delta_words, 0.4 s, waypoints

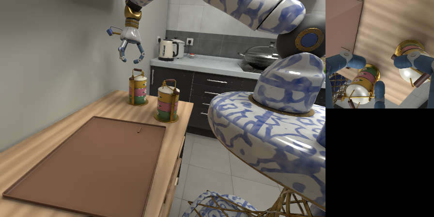R -150 143 795, -8 98 -20, 35 22 91, 48, tips 0 -32 132, 28 16 133, -27 16 133. Camera 375, 3 42 91, 100 -8 0

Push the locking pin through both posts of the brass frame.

R left 2 up 9 near 5 tipaway 0 open 1t500500501i501500500m500500500
